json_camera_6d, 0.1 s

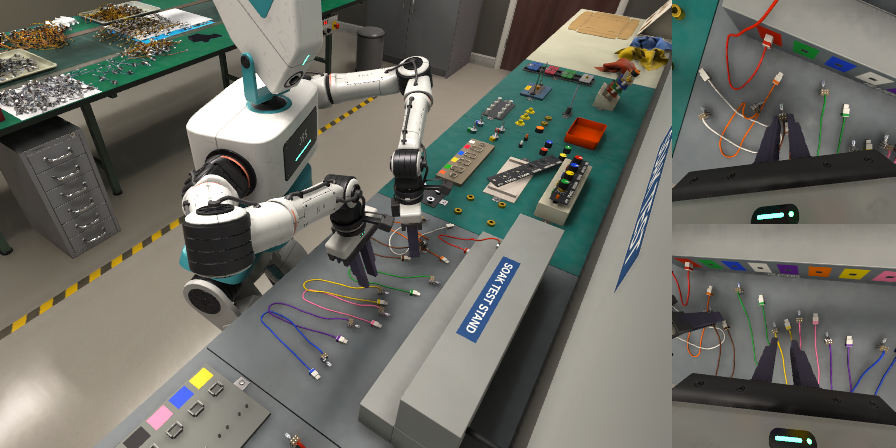R 71 118 1003, 25 69 68, -57 67 -47, 24. L 201 65 1141, 17 77 62, -10 64 -76, 14. Base. Camera 820, 2 -76 -65
{"right": {"position": [0.071, 0.118, 1.003], "rotation": [0.783, 0.270, -0.561, -0.572, 0.669, -0.475], "gripper": 0.024}, "left": {"position": [0.201, 0.065, 1.141], "rotation": [0.980, -0.069, -0.185, -0.100, 0.637, -0.765], "gripper": 0.014}, "base": [0.000, 0.000, 0.000]}

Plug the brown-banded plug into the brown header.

{"right": {"position": [0.072, 0.118, 1.005], "rotation": [0.789, 0.271, -0.551, -0.566, 0.669, -0.482], "gripper": 0.024}, "left": {"position": [0.209, 0.045, 1.143], "rotation": [0.975, -0.028, -0.222, -0.167, 0.573, -0.802], "gripper": 0.000}, "base": [0.000, 0.000, 0.000]}
